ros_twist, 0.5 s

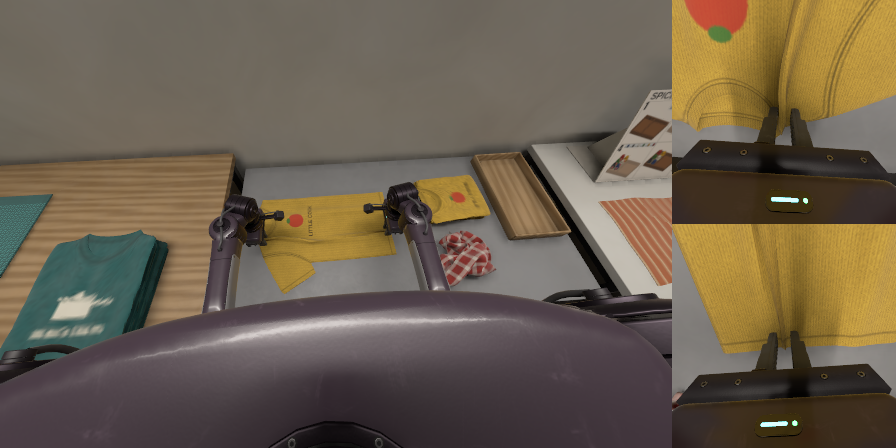R 457 -224 765, 0 0 -100, 100 -1 0, 17. L 460 214 764, 1 0 -100, -100 1 -1, 17. Base. Head -6 62. Camera 117 -6 1482, 47 -5 -88, -10 -100 0

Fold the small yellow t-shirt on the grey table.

right_twist: {linear: {x: 0.010, y: 0.000, z: -0.002}, angular: {x: 0.00, y: 0.00, z: 0.00}}
right_gripper: {position: 0.006}
left_twist: {linear: {x: 0.010, y: -0.001, z: 0.000}, angular: {x: 0.00, y: 0.00, z: 0.00}}
left_gripper: {position: 0.006}
cmd_vel: {linear: {x: 0.000, y: 0.000}, angular: {z: 0.000}}
head: {pan: 0.00, tilt: 0.00}
